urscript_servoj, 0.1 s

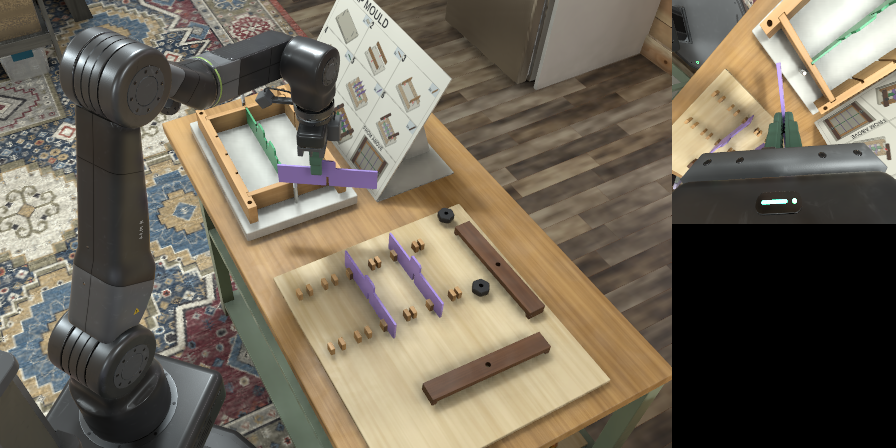R joints 15 28 80 -1 72 65, 505 -202 173, 0 -1 -100, 98 18 0, 3. Torso joints 348. Base. Camera -395 -523 1084, 63 20 -75, 30 -96 -1
servoj([0.2616, 0.4972, 1.3941, -0.0207, 1.2545, 1.1361])
rq_move(247)
set_torso([0.348])
set_base([0.000, 0.000, 0.0000])

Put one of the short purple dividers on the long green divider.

servoj([0.1404, 0.5327, 1.3461, -0.0103, 1.2710, 0.9138])
rq_move(254)
set_base([0.000, 0.000, 0.0002])
